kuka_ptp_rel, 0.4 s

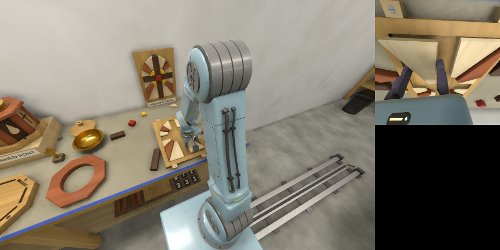R joints -5 18 -7 135 -3 32 -29, 403 -6 890, 0 0 -100, -26 97 0, 53. Torso joints 466. Base. Head -22 45. Camera 15 154 1456, 66 -27 -71, -38 -92 0

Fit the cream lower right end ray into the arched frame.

PTP_REL {A1 0.26, A2 1.83, A3 0.56, A4 0.48, A5 1.20, A6 -2.70, A7 0.21}
GRIP(47.9)
